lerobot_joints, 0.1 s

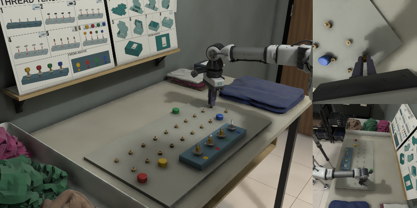R joints 62 86 -95 80 -93 83 131, 792 -222 38, 1 0 -100, 92 -39 1, 11. Torso joints 652. Base. Camera -42 793 597, 70 -59 -40, -64 -77 0
{"j1.pos": 61.9, "j2.pos": 85.7, "j3.pos": -95.5, "j4.pos": 79.8, "j5.pos": -93.5, "j6.pos": 83.4, "j7.pos": 131.5, "grip.pos": 10, "t1.pos": 651.8, "forward.pos": 0.0, "left.pos": 0.0, "turn_left.pos": 0.0}

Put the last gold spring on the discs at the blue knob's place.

{"j1.pos": 62.0, "j2.pos": 86.4, "j3.pos": -95.3, "j4.pos": 80.0, "j5.pos": -92.7, "j6.pos": 83.7, "j7.pos": 119.5, "grip.pos": 8, "t1.pos": 651.8, "forward.pos": 0.0, "left.pos": 0.0, "turn_left.pos": 0.0}
